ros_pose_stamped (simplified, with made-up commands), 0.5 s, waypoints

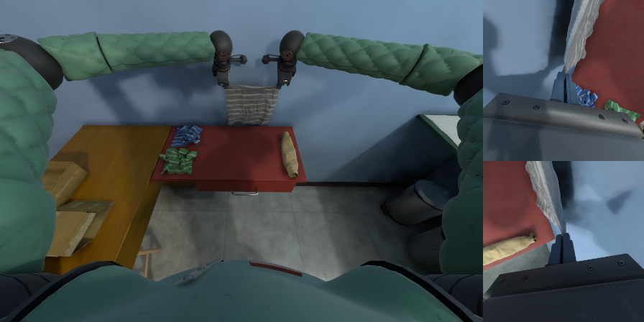R 890 -180 1051, 45 -1 -89, 89 -1 45, 2. L 893 72 1051, 45 0 -89, -89 2 -45, 2. Base. Head 0 52. Camera 141 -1 1435, 61 0 -79, 0 -100 0
right_pose: {position: {x: 0.8903, y: -0.1799, z: 1.0509}, orientation: {x: 0.692, y: 0.684, z: 0.161, w: 0.165}}
right_gripper: {position: 0.0021}
left_pose: {position: {x: 0.8934, y: 0.0722, z: 1.0506}, orientation: {x: -0.682, y: 0.694, z: -0.163, w: 0.164}}
left_gripper: {position: 0.0023}
base: {forward: 0.0000, left: 0.0000, turn_left: 0.000}
head: {pan: -0.001, tilt: 0.900}

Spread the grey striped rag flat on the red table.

right_pose: {position: {x: 0.8920, y: -0.1793, z: 1.0018}, orientation: {x: 0.685, y: 0.676, z: 0.191, w: 0.193}}
right_gripper: {position: 0.0000}
left_pose: {position: {x: 0.8957, y: 0.0732, z: 1.0014}, orientation: {x: -0.675, y: 0.685, z: -0.195, w: 0.192}}
left_gripper: {position: 0.0000}
head: {pan: 0.001, tilt: 0.899}
